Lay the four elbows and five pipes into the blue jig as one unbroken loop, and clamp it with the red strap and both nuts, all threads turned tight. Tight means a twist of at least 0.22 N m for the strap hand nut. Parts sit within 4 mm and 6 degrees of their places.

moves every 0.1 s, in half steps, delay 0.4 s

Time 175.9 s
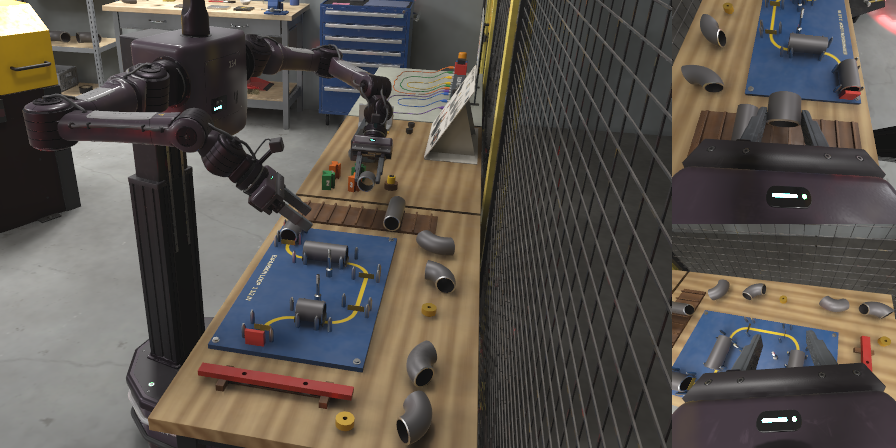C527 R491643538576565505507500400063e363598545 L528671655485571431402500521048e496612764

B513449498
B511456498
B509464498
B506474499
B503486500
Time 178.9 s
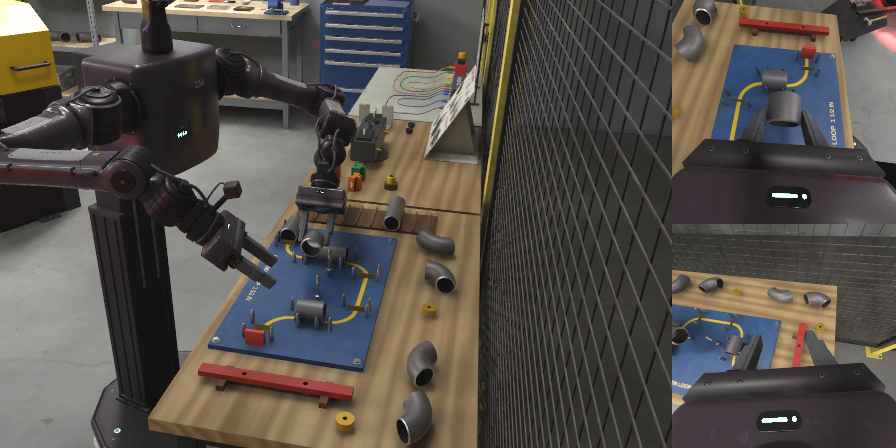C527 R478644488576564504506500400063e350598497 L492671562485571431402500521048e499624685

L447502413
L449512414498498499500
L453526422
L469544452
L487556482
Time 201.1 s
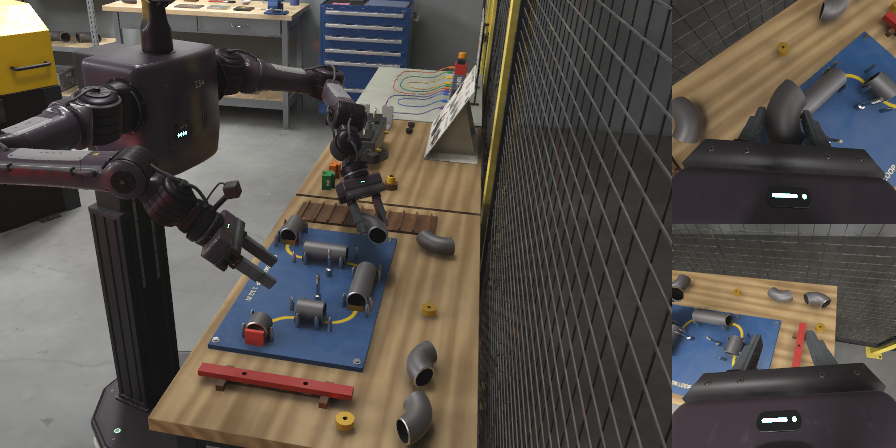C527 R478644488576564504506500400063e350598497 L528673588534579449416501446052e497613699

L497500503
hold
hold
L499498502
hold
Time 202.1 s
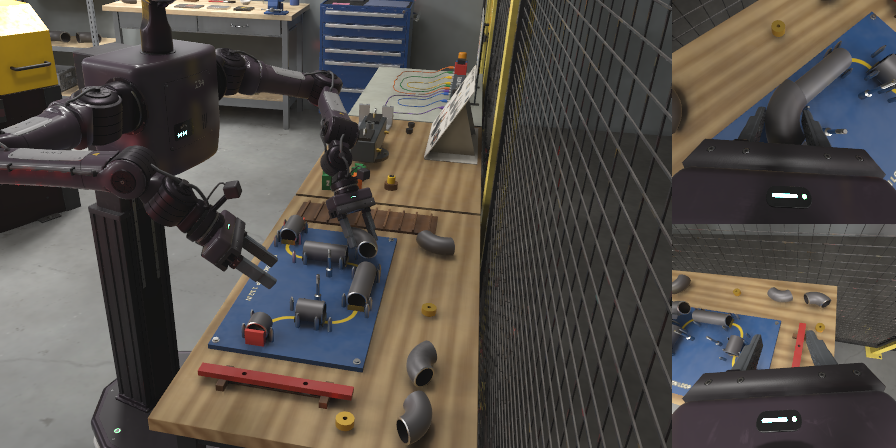C527 R478644488576564504506500400063e350598497 L524683589533579449416500446052e496617700

L502500501500498500500
L504504501498496499500
L502512501
L499520502
L497526503
L499526504
L497522501
L497520501
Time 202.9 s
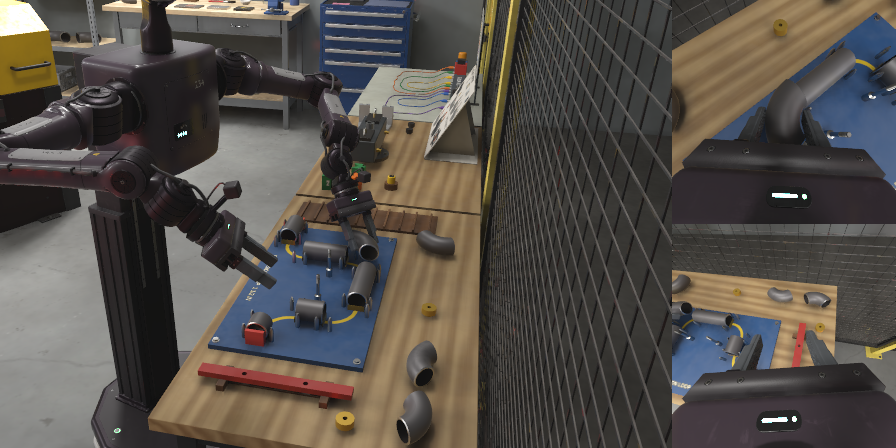C527 R478644488576564504506500400063e350598497 L525686588534579449417500444052e495618699

L497516503
L495514502
L495512502
L497510501
L497504501
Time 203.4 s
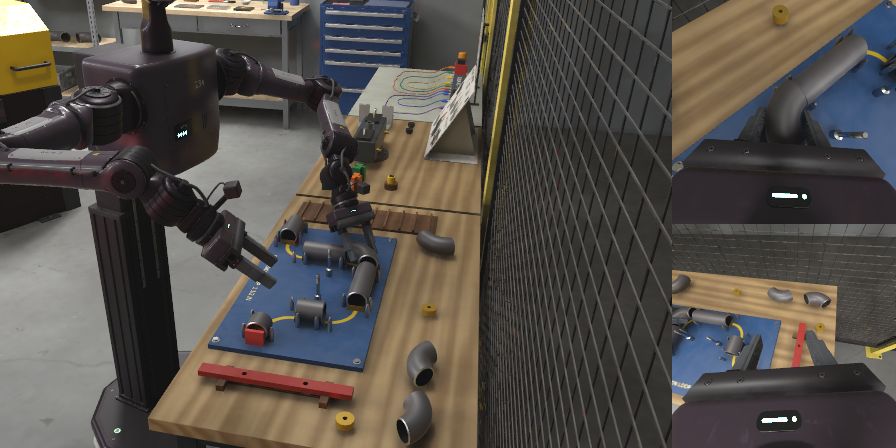C527 R478644488576564504506500400063e350598497 L525693588534579449417500444052e495620699

L497500501
hold
hold
L499500502500500500515
hold
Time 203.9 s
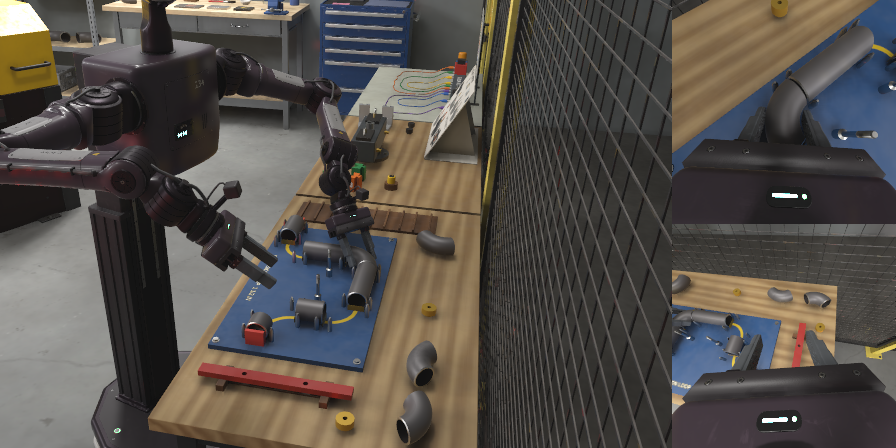C527 R478644488576564504506500400063e350598497 L524696588534579449417500444052e495622698

L499498504
hold
hold
hold
L499482502
L499460502
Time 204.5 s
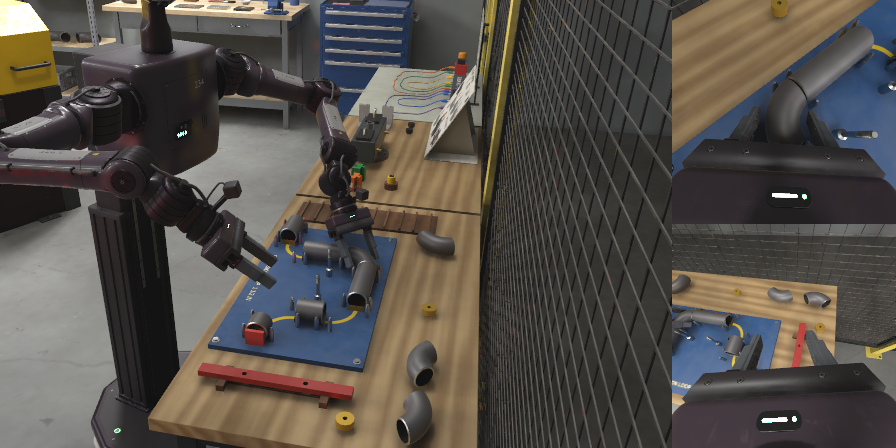C527 R478644488576564504506500400063e350598497 L524696588534579449417500444067e495622698

L502432505500498500500
L509414510500496500511
L533414521500492500500
L557428537500488500500
L578456549500482500500e499472515
L588484555500478500500e498482512
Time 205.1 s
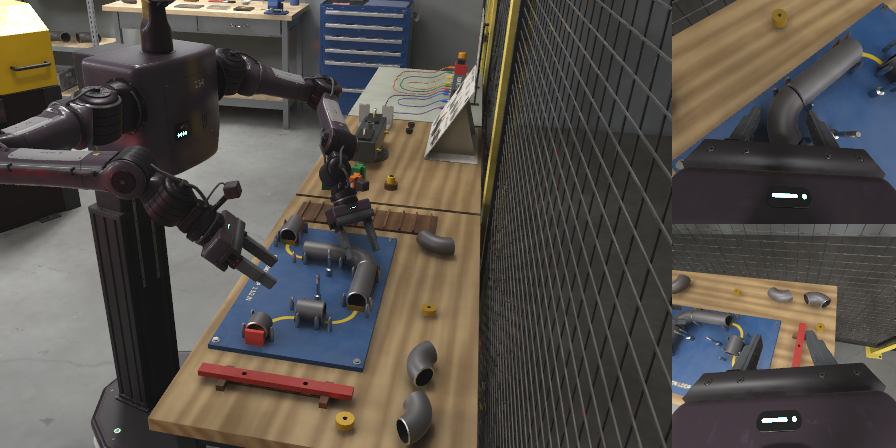C527 R478644488576564504506500400063e350598497 L524688588535579449417500444067e495619699

L592500561500478500500e496492511
L595502560499478497500e496496509
L595500560499478497500
L591502558499478497500
L589512558498480499500
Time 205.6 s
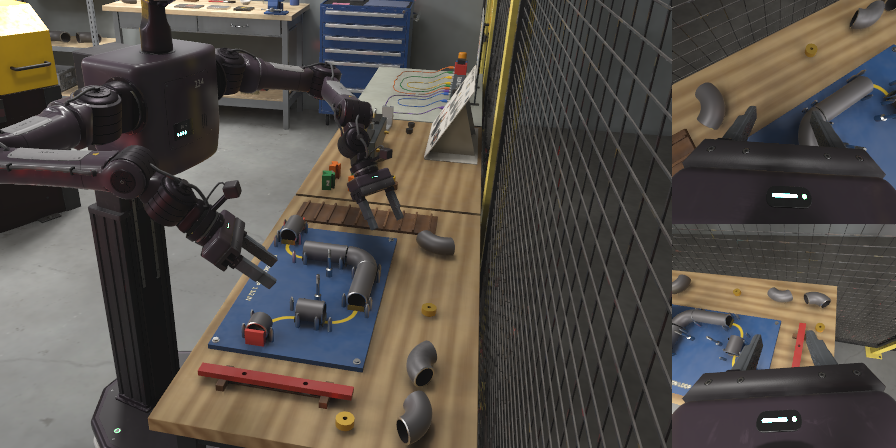C527 R478644488576564504506500400063e350598497 L541673598541579454426500433078e495612703

L581528552500480500500
L551546535501486498500
L521558517
L504546506
L497526501
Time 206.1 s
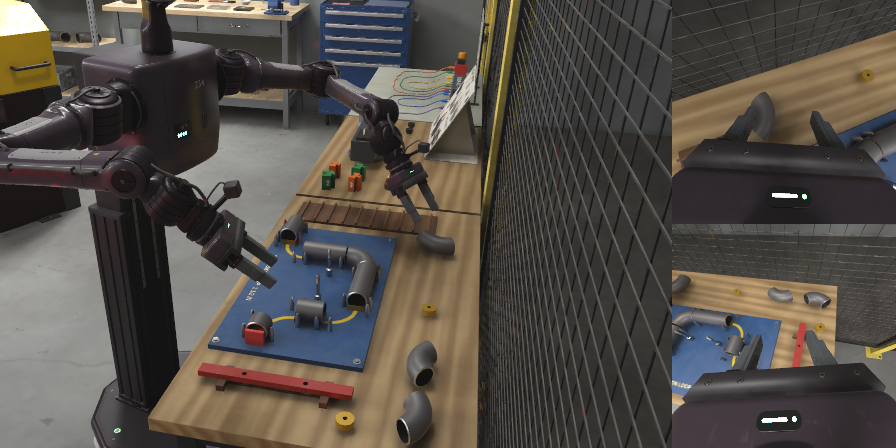C527 R478644488576564504506500400063e350598497 L570675615551578464442500418078e495612703

L497510501
L497504503
hold
L499500502
hold
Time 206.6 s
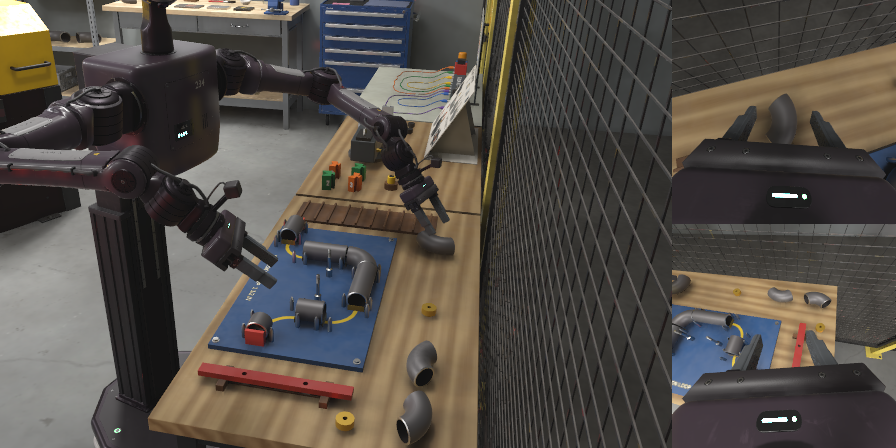C527 R478644488576564504506500400063e350598497 L575686618553578466446500416078e495615702

hold
L498514499
L497532497
L496544499499500502500
L498544499497500501460
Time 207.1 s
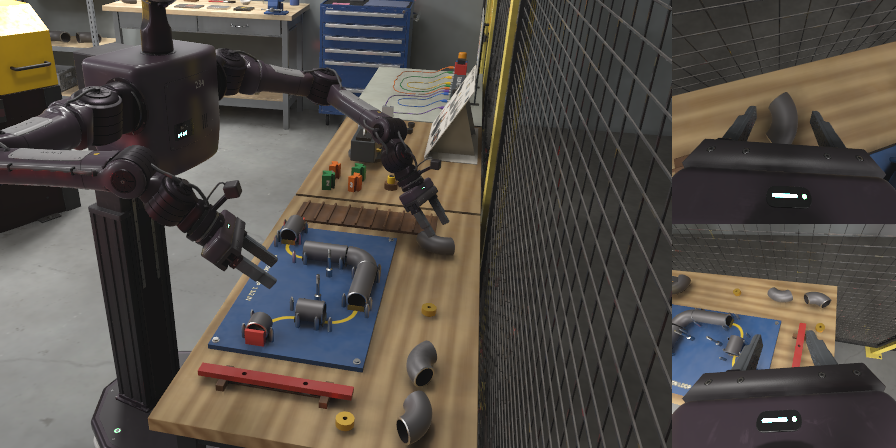C527 R478644488576564504506500400063e350598497 L575687618553578466446500416078e495615702

L499536502500500500460
L497526501500500500460
hold
L497502501501500498460
L499498502501500498460
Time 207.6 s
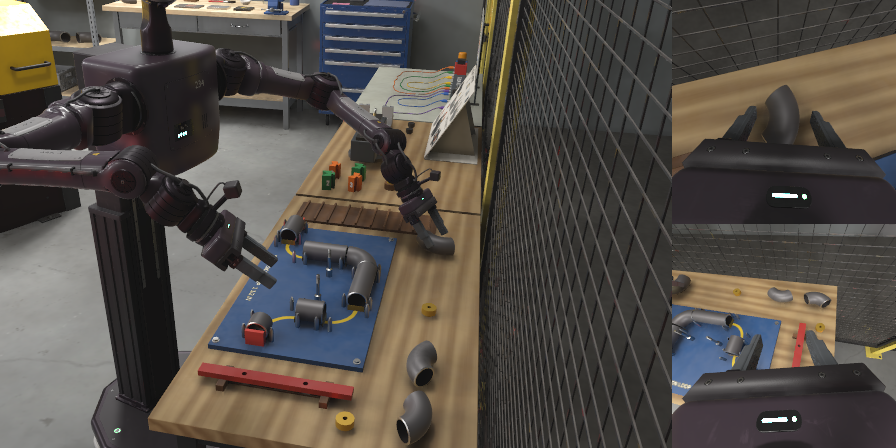C527 R478644488576564504506500400063e350598497 L575696617552578466446499416078e495619700

L499498502500500500490
L499498502498500499490
L499498502498500499490
hold
hold
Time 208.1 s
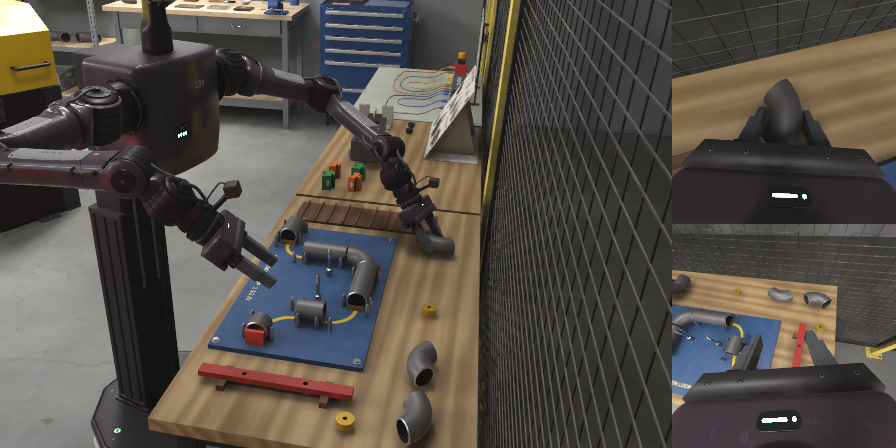C527 R478644488576564504506500400063e350598497 L575699617553578466446500416052e495620699

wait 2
L499486502
L499470502
L500442500
L496424500
L497412501
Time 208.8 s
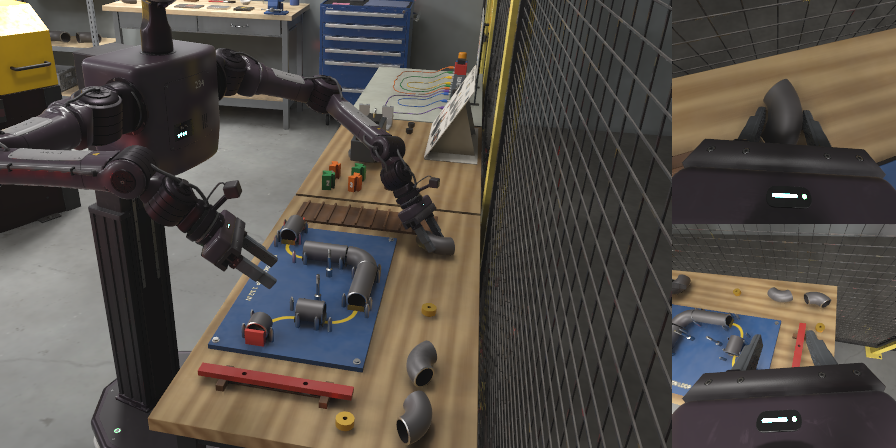C527 R478644488576564504506500400063e350598497 L575699617552578466446500416052e495620699

L498412499
L499426502
L497446501
L498464499
L499476502
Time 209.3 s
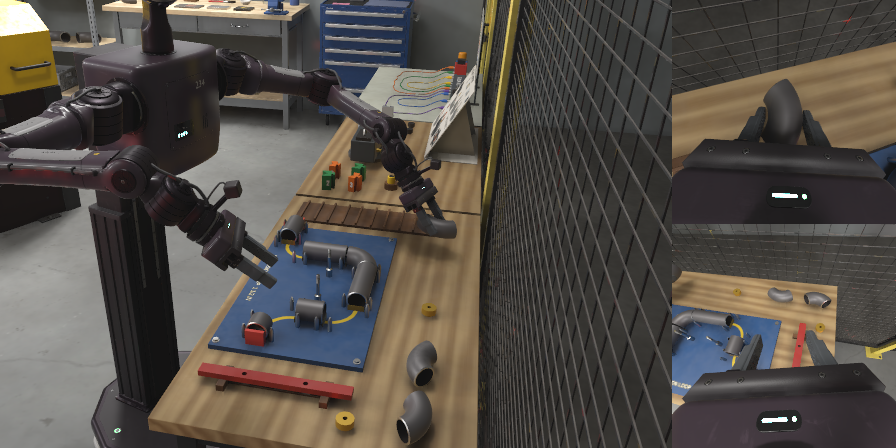C527 R478644488576564504506500400063e350598497 L575685617553578466446500416052e495615702

L499486502
hold
hold
hold
hold
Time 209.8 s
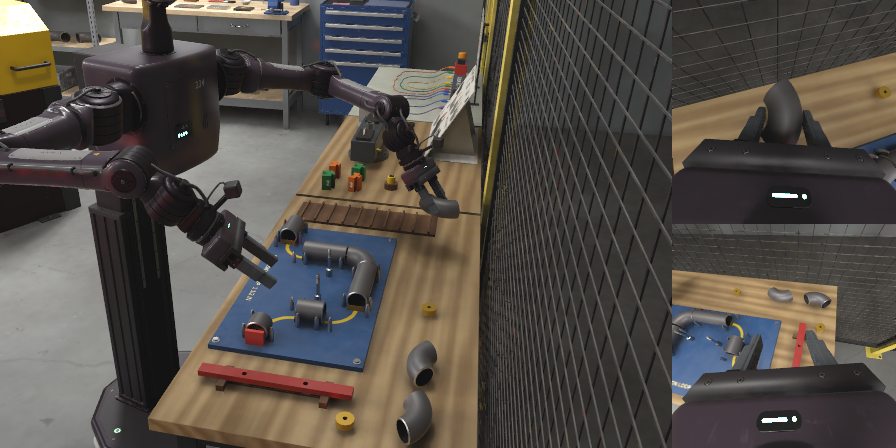C527 R478644488576564504506500400063e350598497 L575672617553578466446500416052e495611703

hold
L497496501
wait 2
L497496501 B500498503
B499493510
B498485522
B498476534
B498468544
B497462553
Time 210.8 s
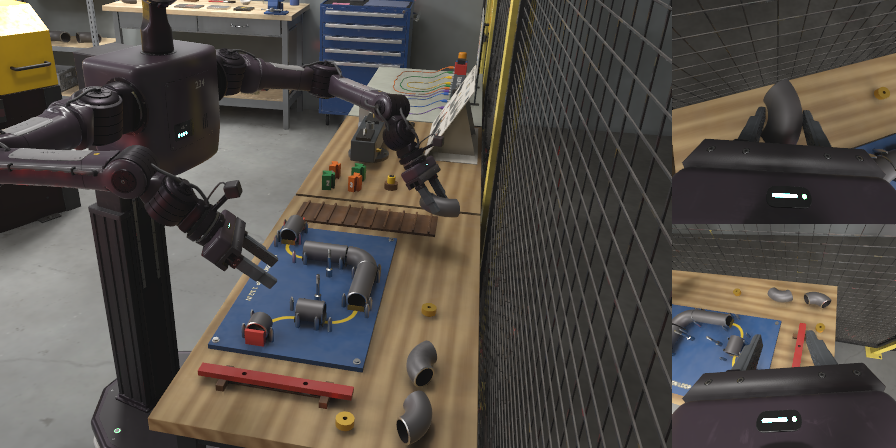C527 R479644488576564505506500400063e351598497 L575671617553578466446500416052e495611703

B497457561
B497453568
B498450572
B498447575
B498446577
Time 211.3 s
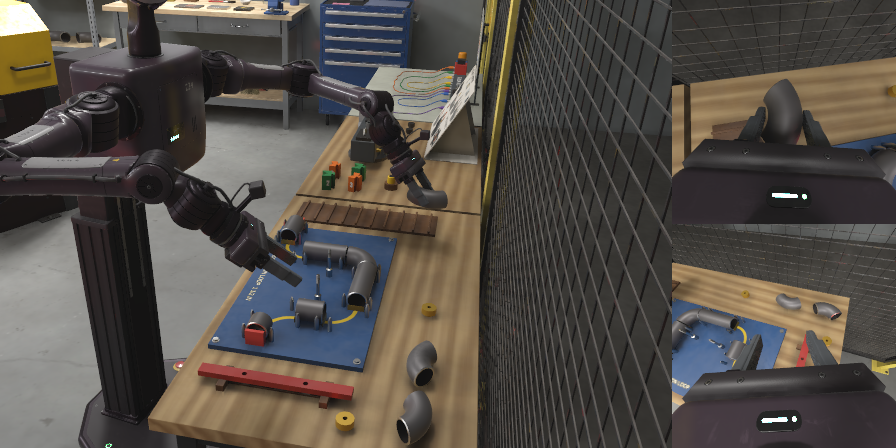C527 R490643490575564515520500402063e361598481 L567671631557578473458500409052e476611705

B497447576
B497449574
B497451570
B498455564
B498461556
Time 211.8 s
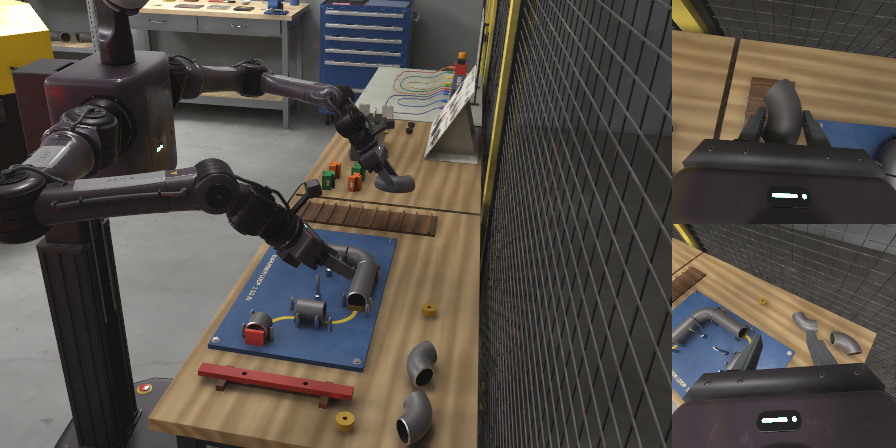C527 R511644497568564535546500411063e390598453 L547671655562578490485500401052e439611700

B498467547
B498474537
B498481527
B499490516
hold
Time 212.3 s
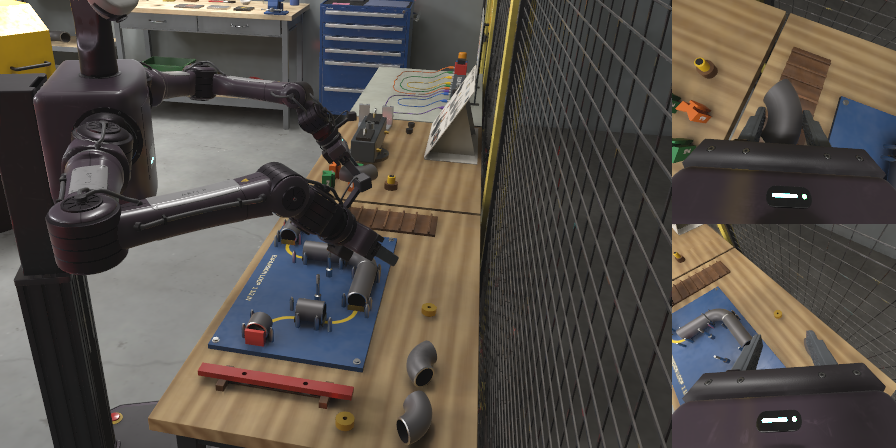C527 R528644509557564551567500426063e423598436 L522671670563578506510500401052e407611687

hold
L497498501
hold
hold
hold
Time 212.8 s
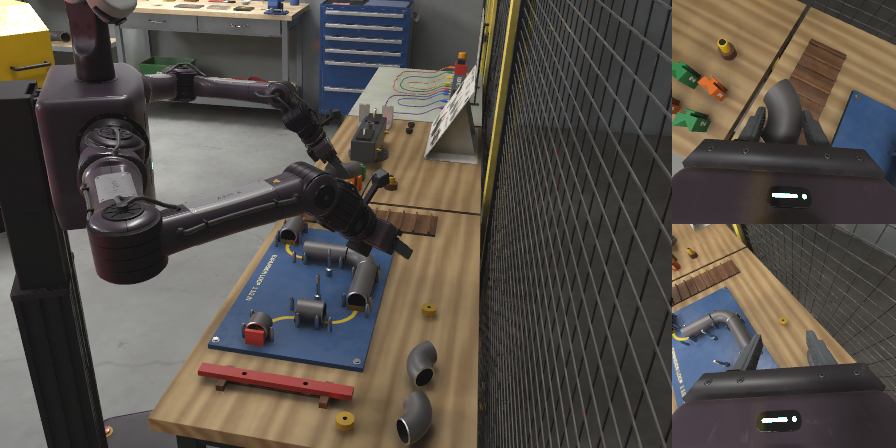C527 R533644514552564556573500432063e435598432 L513671674562578512519500402052e396611681

hold
hold
L489496485500508500500
L481496465500516500500
L473496447500524500500
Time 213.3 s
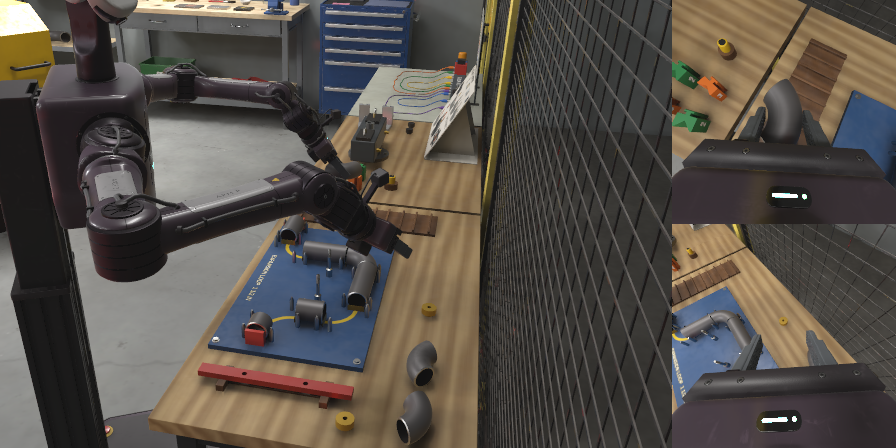C527 R533644514552564556573500432063e434598433 L514671674562578512519500402052e396611681

L467496434500532500500
L463498430500536500500
L463498428500536500500
L463496430500536500500
L463496428500536500500
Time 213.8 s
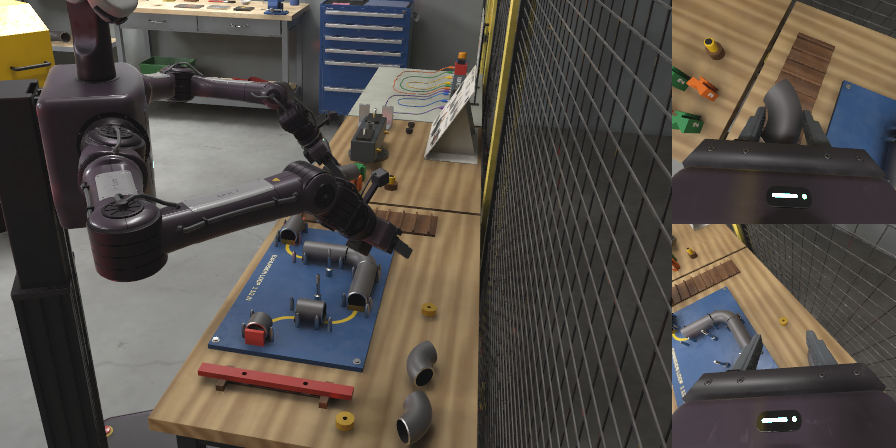C527 R533644514552564556573500432063e434598432 L510671667562578505508500400052e394611682

L463498430500536500500
L463498428500536500500
L461496429499536502500
L461496429499536502500
L462496432500534500500
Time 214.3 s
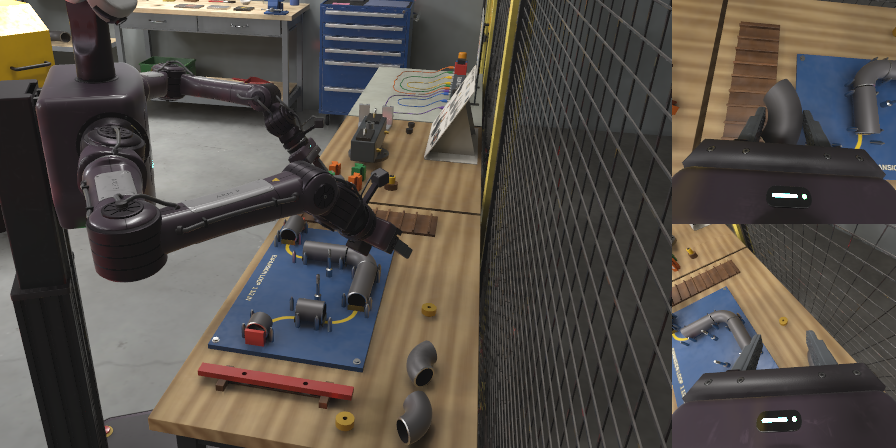C527 R533644514552564556573500432063e434598432 L501671648560578484474500403052e388610683

L460498431500534500500
L460500431500536500500
L460502431500536500500
L460508431500536500500
L461518434500534500500
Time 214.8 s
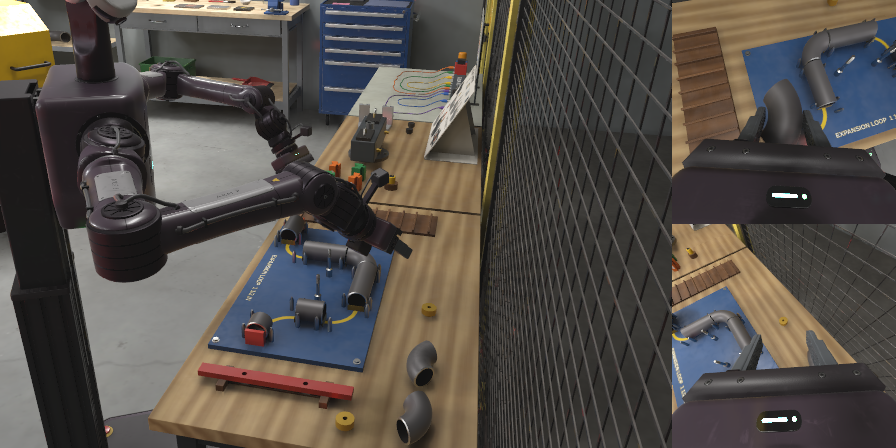C527 R533644514552564556573500432063e434598433 L489671627550579464441500419052e387610684

L472536455500524500500e522510493
L485546477500512500500
L493538495500504500500
L496524500
L496510500
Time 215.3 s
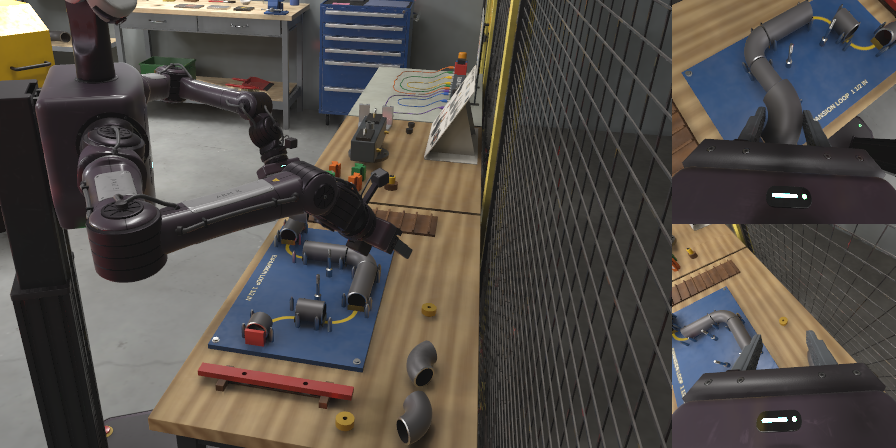C527 R533644514552564556573500432063e434598433 L480674610536579451419500441052e391612683

hold
L497498501
hold
hold
hold
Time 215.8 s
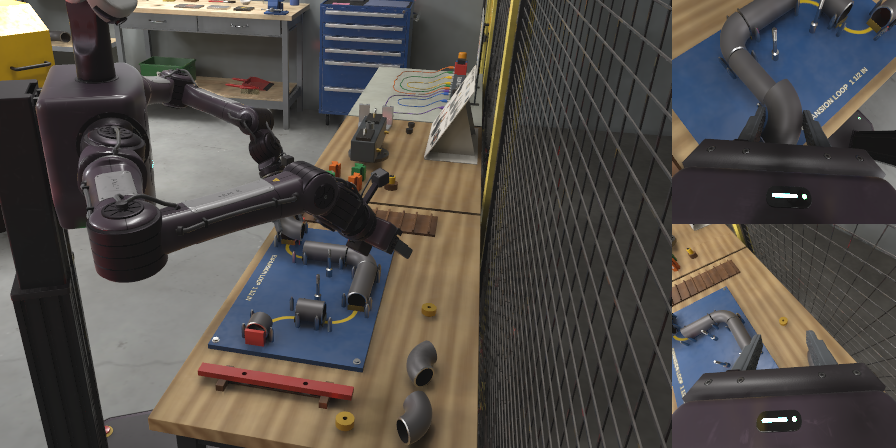C527 R533644514552564556573500432063e434598433 L478683607533579449416500446052e392614682

hold
L497496501
hold
hold
hold
hold
L497496503
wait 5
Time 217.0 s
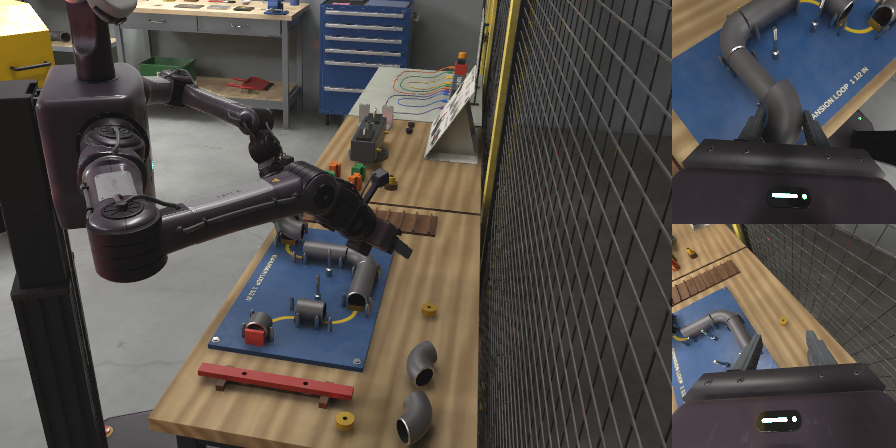C527 R533644514552564556573500432063e434598433 L478683607533579449416500446052e392614682

hold
L499502497498502499500
L498506495498504499500
L497514497
L498520499
L497524501
L497526501
L497524501
L497520501
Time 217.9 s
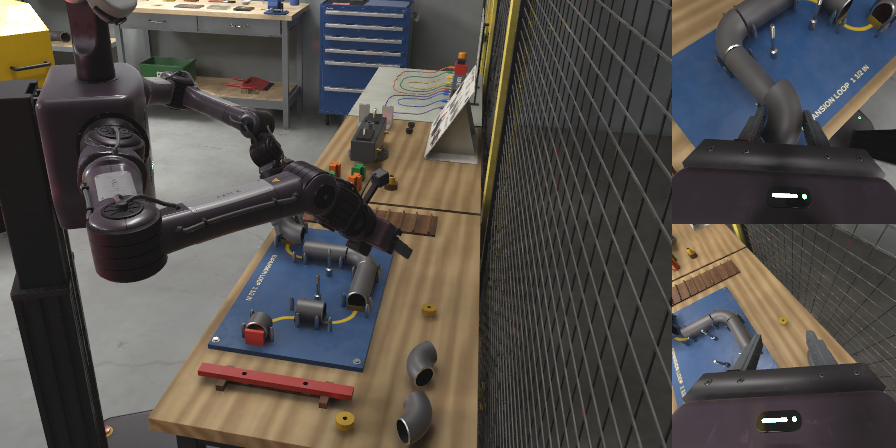C527 R533644514552564556573500432063e434598433 L478686606532579448415500447052e393615681

L499516502
L499514502
L499512502
L499510502
L497506501
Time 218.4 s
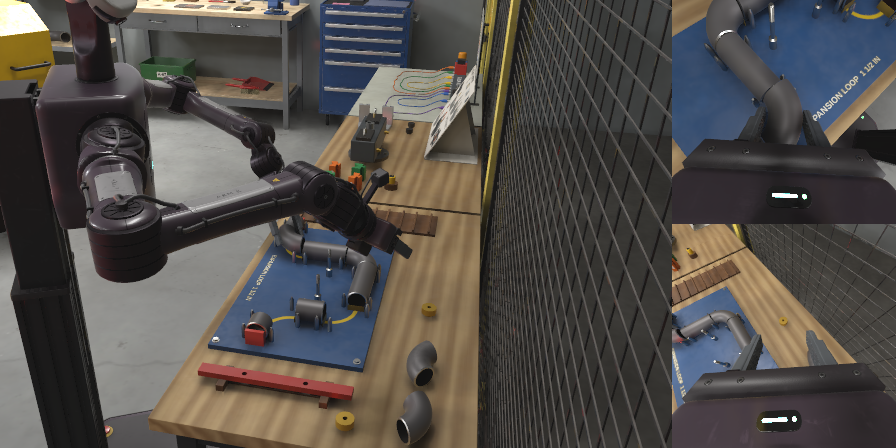C527 R533644514552564556573500432063e434598433 L478693606532579448415500447052e394618680

L497502501
hold
hold
L497500501502500501515
hold
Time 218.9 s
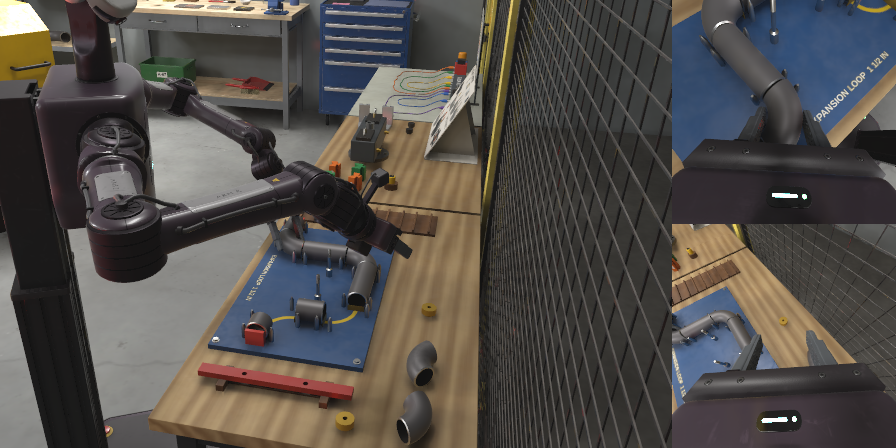C527 R533644514552564556573500432063e434598433 L479696607533579448415500447052e394619680

hold
hold
hold
hold
hold
hold
